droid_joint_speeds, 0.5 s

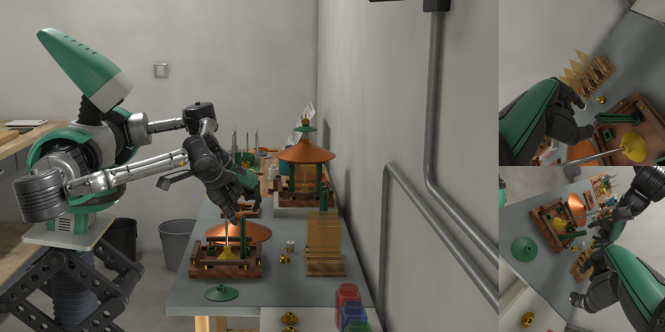R joints 118 86 -97 109 126 -68 -87, 470 -297 242, 46 6 -89, -13 99 0, 23, tips 15 21 124, 15 73 125, 7 43 74, -10 40 66, -21 39 60. L joints 109 5 -94 93 61 -101 79, 491 -56 188, 0 34 -94, -100 -2 -1, 19, tips 15 -23 125, 15 -70 126, 7 -43 74, -10 -41 66, -21 -40 59. Torso joints 226. Base. Camera 573 -1692 700, -4 97 -23, 100 4 -1

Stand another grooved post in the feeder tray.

[0.00, 0.01, 0.00, 0.00, 0.00, -0.01, 0.00, 0.76, 0.000, 0.000, 0.000, 0.000, 0.000, 0.000, 0.000, 0.000, 0.000, 0.000, 0.000, 0.000, 0.000, 0.000, 0.000, 0.00, 0.51, 0.04, -0.04, -0.03, 0.35, -0.32, 0.80, 0.000, 0.000, 0.000, 0.000, 0.000, 0.000, 0.000, 0.000, 0.000, 0.000, 0.000, 0.000, 0.000, 0.000, 0.000, -0.002, 0.000, 0.000, 0.000]
